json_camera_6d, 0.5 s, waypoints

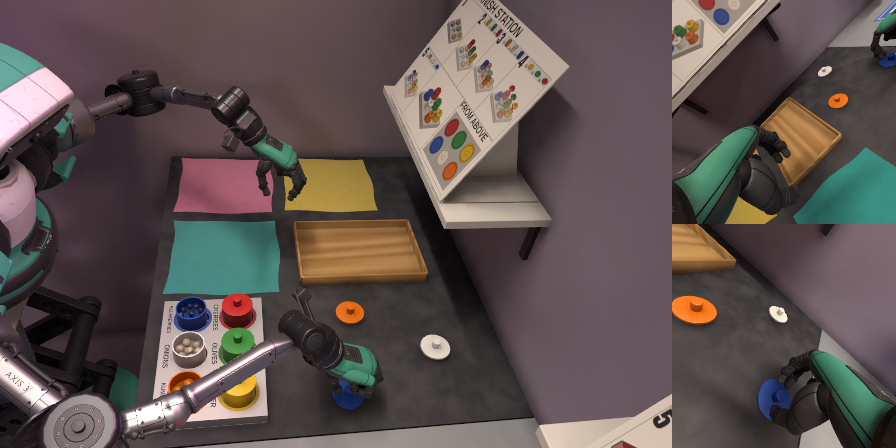R 26 302 1026, -9 77 64, 97 -7 23, 30, tips 15 25 124, 24 71 125, 7 70 125, -10 40 66, -22 39 59. L -127 -71 1230, -9 76 64, -99 -10 -1, 39, tips 15 -20 124, 24 -74 125, 6 -74 125, -10 -40 66, -22 -39 59. Base. Camera 1694, 10 -77 -64
{"right": {"position": [0.026, 0.302, 1.026], "rotation": [-0.222, -0.640, 0.736, 0.970, -0.072, 0.231], "gripper": 0.030, "thumb": [0.015, 0.025, 0.124], "index": [0.024, 0.071, 0.125], "middle": [0.007, 0.070, 0.125], "ring": [-0.010, 0.040, 0.066], "little": [-0.022, 0.039, 0.059]}, "left": {"position": [-0.127, -0.071, 1.230], "rotation": [-0.053, 0.639, -0.768, -0.995, -0.100, -0.014], "gripper": 0.039, "thumb": [0.015, -0.020, 0.124], "index": [0.024, -0.074, 0.125], "middle": [0.006, -0.074, 0.125], "ring": [-0.010, -0.040, 0.066], "little": [-0.022, -0.039, 0.059]}, "base": [0.000, 0.000, 0.000]}

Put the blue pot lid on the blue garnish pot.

{"right": {"position": [0.025, 0.307, 1.031], "rotation": [-0.221, -0.639, 0.736, 0.971, -0.072, 0.229], "gripper": 0.029, "thumb": [0.015, 0.024, 0.124], "index": [0.024, 0.069, 0.125], "middle": [0.007, 0.069, 0.125], "ring": [-0.010, 0.040, 0.067], "little": [-0.021, 0.039, 0.059]}, "left": {"position": [-0.127, -0.071, 1.229], "rotation": [-0.053, 0.638, -0.768, -0.995, -0.100, -0.014], "gripper": 0.039, "thumb": [0.015, -0.020, 0.124], "index": [0.024, -0.074, 0.125], "middle": [0.006, -0.074, 0.125], "ring": [-0.010, -0.040, 0.065], "little": [-0.021, -0.039, 0.060]}, "base": [0.000, 0.000, 0.000]}
